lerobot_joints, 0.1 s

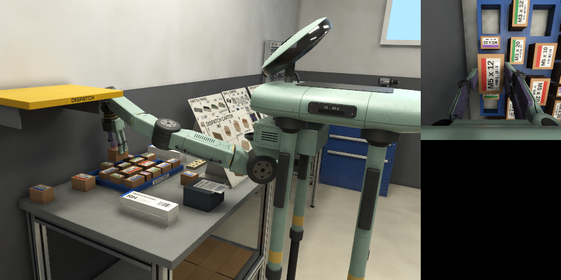R joints -27 103 80 40 77 103 72, 896 21 112, 0 -20 -98, -100 1 0, 47. Torso joints 592. Base. Camera -152 1085 553, 46 -85 -26, -87 -49 4
{"j1.pos": -26.8, "j2.pos": 103.4, "j3.pos": 80.4, "j4.pos": 40.5, "j5.pos": 76.8, "j6.pos": 102.9, "j7.pos": 72.4, "grip.pos": 40, "t1.pos": 592.5, "forward.pos": 0.0, "left.pos": 0.0, "turn_left.pos": 0.0}

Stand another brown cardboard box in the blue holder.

{"j1.pos": -28.4, "j2.pos": 101.6, "j3.pos": 80.7, "j4.pos": 43.9, "j5.pos": 77.1, "j6.pos": 101.1, "j7.pos": 71.1, "grip.pos": 33, "t1.pos": 592.5, "forward.pos": 0.0, "left.pos": 0.0, "turn_left.pos": 0.0}
